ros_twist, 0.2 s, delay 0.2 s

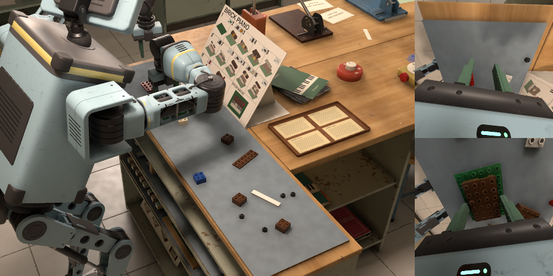R 443 49 856, 2 0 -100, 99 -12 2, 67. L 520 290 896, 0 0 -100, 93 -36 0, 39. Base. Camera -414 -1357 1993, 46 62 -63, 80 -60 0

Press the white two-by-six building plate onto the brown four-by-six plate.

right_twist: {linear: {x: -0.001, y: -0.020, z: 0.037}, angular: {x: -0.04, y: 0.06, z: -0.07}}
right_gripper: {position: 0.067}
left_twist: {linear: {x: 0.000, y: 0.000, z: 0.000}, angular: {x: 0.00, y: 0.00, z: 0.00}}
left_gripper: {position: 0.039}
cmd_vel: {linear: {x: 0.000, y: 0.000}, angular: {z: 0.00}}
